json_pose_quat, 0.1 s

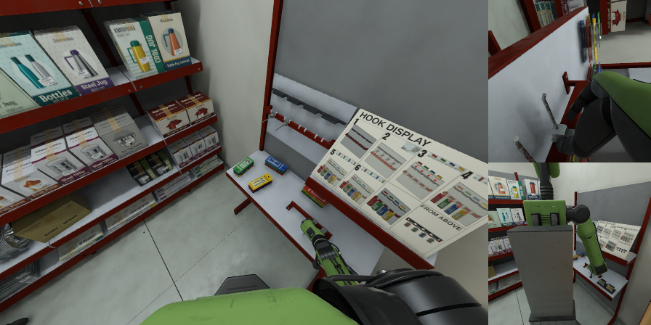R 374 -382 59, 42 -58 -70, 81 59 0, 15, tips 15 26 124, 16 68 125, 6 44 74, -10 41 66. Base. Head -6 50. Camera 126 -8 915, 64 -6 -77, -10 -99 0
{"arm": {"position": [0.374, -0.382, 0.059], "rotation": [0.348, 0.419, 0.820, -0.177], "gripper": 0.015, "thumb": [0.015, 0.026, 0.124], "index": [0.016, 0.068, 0.125], "middle": [0.006, 0.044, 0.074], "ring": [-0.010, 0.041, 0.066]}, "base": [0.000, 0.000, 0.000], "head": [-0.101, 0.878]}

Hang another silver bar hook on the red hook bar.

{"arm": {"position": [0.380, -0.389, 0.051], "rotation": [0.350, 0.420, 0.818, -0.179], "index": [0.015, 0.068, 0.125], "ring": [-0.010, 0.041, 0.065]}}
